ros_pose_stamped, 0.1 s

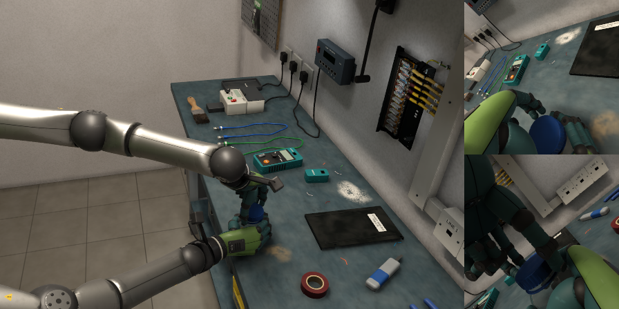R 768 137 57, 45 88 -15, 89 -43 13, 33, tips 15 16 123, 21 67 124, 4 61 125, -12 67 121, -28 88 110. L 754 112 101, 1 -1 -100, -61 -80 0, 68, tips 15 -5 124, 24 -88 126, 6 -88 126, -10 -40 66, -21 -39 60. Camera 554 -651 784, 16 82 -55, 99 -17 3
right_pose: {position: {x: 0.7681, y: 0.1372, z: 0.0574}, orientation: {x: -0.620, y: -0.439, z: -0.576, w: 0.302}}
right_gripper: {position: 0.0334}
right_thumb: {thumb_x: 0.0148, thumb_y: 0.0157, thumb_z: 0.1227}
right_index: {index_x: 0.0209, index_y: 0.0675, index_z: 0.1241}
right_middle: {middle_x: 0.0043, middle_y: 0.0608, middle_z: 0.1247}
right_ring: {ring_x: -0.0123, ring_y: 0.0665, ring_z: 0.1209}
right_little: {little_x: -0.0276, little_y: 0.0879, little_z: 0.1096}
left_pose: {position: {x: 0.7536, y: 0.1123, z: 0.1007}, orientation: {x: 0.948, y: -0.319, z: 0.004, w: 0.002}}
left_gripper: {position: 0.0680}
left_thumb: {thumb_x: 0.0152, thumb_y: -0.0054, thumb_z: 0.1244}
left_index: {index_x: 0.0237, index_y: -0.0884, index_z: 0.1257}
left_middle: {middle_x: 0.0064, middle_y: -0.0883, middle_z: 0.1255}
left_ring: {ring_x: -0.0099, ring_y: -0.0402, ring_z: 0.0658}
left_little: {little_x: -0.0210, little_y: -0.0395, little_z: 0.0597}

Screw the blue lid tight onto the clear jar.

right_pose: {position: {x: 0.7681, y: 0.1371, z: 0.0570}, orientation: {x: -0.620, y: -0.439, z: -0.576, w: 0.302}}
right_gripper: {position: 0.0196}
right_thumb: {thumb_x: 0.0158, thumb_y: 0.0457, thumb_z: 0.1167}
right_index: {index_x: 0.0199, index_y: 0.0505, index_z: 0.1191}
right_middle: {middle_x: 0.0043, middle_y: 0.0498, middle_z: 0.1197}
right_ring: {ring_x: -0.0113, ring_y: 0.0585, ring_z: 0.1179}
right_little: {little_x: -0.0277, little_y: 0.0890, little_z: 0.1096}
left_pose: {position: {x: 0.7534, y: 0.1120, z: 0.1004}, orientation: {x: 0.947, y: -0.321, z: 0.003, w: 0.002}}
left_gripper: {position: 0.0592}
left_thumb: {thumb_x: 0.0152, thumb_y: -0.0104, thumb_z: 0.1244}
left_index: {index_x: 0.0237, index_y: -0.0844, index_z: 0.1257}
left_middle: {middle_x: 0.0064, middle_y: -0.0833, middle_z: 0.1255}
left_ring: {ring_x: -0.0100, ring_y: -0.0402, ring_z: 0.0659}
left_little: {little_x: -0.0214, little_y: -0.0394, little_z: 0.0590}
